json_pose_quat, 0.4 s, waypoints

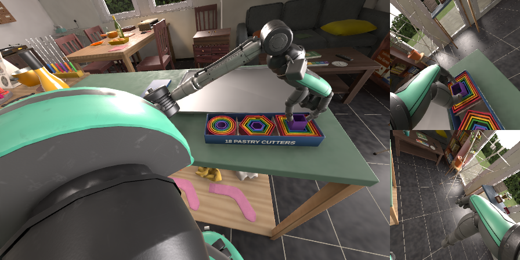R 461 -259 366, -1 0 -100, 100 0 -1, 96, tips 15 -12 123, 21 106 124, 4 106 125, -13 107 122, -28 104 102. L 488 183 67, -2 -1 -100, -72 69 0, 16, tips 14 -26 124, 15 -68 125, 7 -45 63, -10 -43 56, -22 -41 51. Base. Head 57 40. Camera 118 71 354, 30 64 -70, 83 -54 -14
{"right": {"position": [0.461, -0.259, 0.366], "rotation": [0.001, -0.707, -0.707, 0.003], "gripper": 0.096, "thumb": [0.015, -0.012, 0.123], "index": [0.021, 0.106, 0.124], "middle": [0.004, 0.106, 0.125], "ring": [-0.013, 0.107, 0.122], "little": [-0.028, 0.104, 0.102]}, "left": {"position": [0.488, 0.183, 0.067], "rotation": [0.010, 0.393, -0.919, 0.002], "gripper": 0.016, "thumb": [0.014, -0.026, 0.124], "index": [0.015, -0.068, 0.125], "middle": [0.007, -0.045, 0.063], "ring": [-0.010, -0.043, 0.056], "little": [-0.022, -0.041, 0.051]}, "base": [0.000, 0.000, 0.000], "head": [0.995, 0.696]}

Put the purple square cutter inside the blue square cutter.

{"right": {"position": [0.462, -0.259, 0.366]}, "left": {"position": [0.488, 0.182, 0.054], "rotation": [0.009, 0.393, -0.919, 0.002], "gripper": 0.017, "thumb": [0.015, -0.024, 0.124], "index": [0.015, -0.069, 0.125], "middle": [0.007, -0.044, 0.063], "ring": [-0.011, -0.043, 0.056], "little": [-0.021, -0.041, 0.051]}, "head": [0.993, 0.695]}
